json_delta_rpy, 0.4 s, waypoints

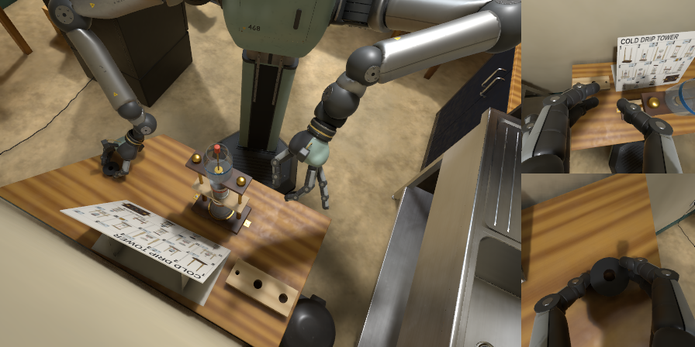R 441 -513 21, 46 -55 -70, -75 -66 2, 52, tips 0 -34 144, 23 25 145, 0 36 147, -23 92 138. L 591 89 400, 57 -32 -76, -49 -87 0, 26, tips 0 22 145, 23 -21 147, 0 -22 147, -23 -102 129. Base. Camera 900 13 1039, -46 2 -89, -13 99 9

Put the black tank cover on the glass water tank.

{"right": {"position": {"x": 1.9, "y": 11.2, "z": 42.7}, "rotation": {"roll": -0.3, "pitch": 0.0, "yaw": 2.6}, "grip": 0.30, "thumb": {"thumb_x": 0.0, "thumb_y": 9.0, "thumb_z": -1.5}, "index": {"index_x": 0.0, "index_y": -1.1, "index_z": 0.3}, "middle": {"middle_x": 0.0, "middle_y": -12.4, "middle_z": -1.9}, "ring": {"ring_x": 0.0, "ring_y": -6.8, "ring_z": 4.1}}, "left": {"position": {"x": -0.1, "y": 0.0, "z": 0.0}, "grip": 0.20, "thumb": {"thumb_x": 0.0, "thumb_y": 0.6, "thumb_z": 0.0}, "index": {"index_x": 0.0, "index_y": 0.5, "index_z": 0.4}, "middle": {"middle_x": 0.0, "middle_y": 0.3, "middle_z": -0.1}, "ring": {"ring_x": 0.0, "ring_y": 0.4, "ring_z": 0.4}}}
